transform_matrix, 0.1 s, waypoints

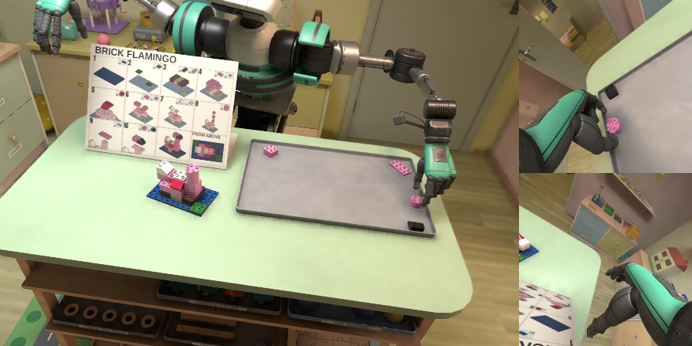R 497 -360 1106, 0 0 -100, 100 0 0, 96, tips 15 -12 123, 21 106 124, 4 106 125, -13 107 122, -28 104 102. L 428 590 845, -1 0 -100, -96 -28 0, 33, tips 15 -14 124, 15 -79 126, 6 -43 74, -10 -40 66, -21 -39 59. Base. Camera 1286 357 1499, -75 -18 -63, -29 95 7
right matrix: 0.001 1.000 0.002 0.497 1.000 -0.001 -0.002 -0.360 -0.002 0.002 -1.000 1.106; gripper: 0.096; thumb: 0.015 -0.012 0.123; index: 0.021 0.106 0.124; middle: 0.004 0.106 0.125; ring: -0.013 0.107 0.122; little: -0.028 0.104 0.102
left matrix: 0.283 -0.959 -0.005 0.428 -0.959 -0.283 0.002 0.590 -0.003 0.004 -1.000 0.845; gripper: 0.033; thumb: 0.015 -0.014 0.124; index: 0.015 -0.079 0.126; middle: 0.006 -0.043 0.074; ring: -0.010 -0.040 0.066; little: -0.021 -0.039 0.059
base: 0.000 0.000 0.000

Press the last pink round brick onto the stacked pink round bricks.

right matrix: 0.001 1.000 0.000 0.497 1.000 -0.001 -0.002 -0.360 -0.002 0.000 -1.000 1.105
left matrix: 0.283 -0.959 -0.005 0.428 -0.959 -0.283 0.002 0.590 -0.003 0.004 -1.000 0.831; gripper: 0.027; thumb: 0.015 -0.018 0.124; index: 0.015 -0.074 0.126
